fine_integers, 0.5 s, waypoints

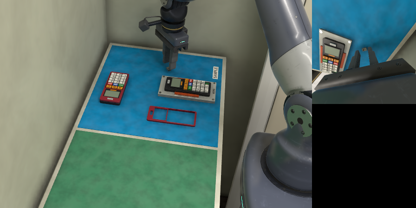R 395 -390 31, 0 0 -100, 62 -79 0, 26. Base. Camera 318 643 772, 8 -74 -66, -99 -15 5
39514,-39025,3085,29678,10278,5,2604,0,0,0

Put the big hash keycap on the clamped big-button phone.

39528,-39120,1702,29607,10253,37,2182,-5,-3,-4
